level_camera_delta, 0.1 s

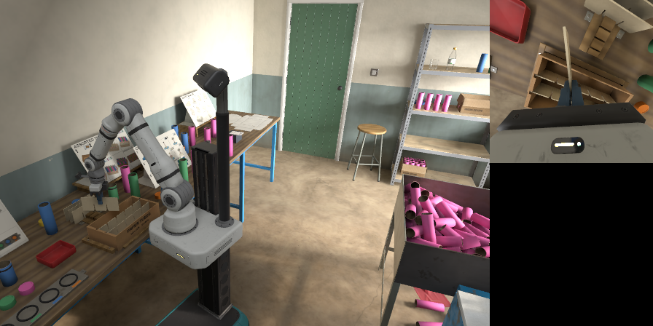R -722 873 1345, -7 100 2, -9 -3 100, 2. Base. Camera 1057, 1 43 90, 100 -1 0

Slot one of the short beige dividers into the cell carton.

R534499468498534502498 B500500500
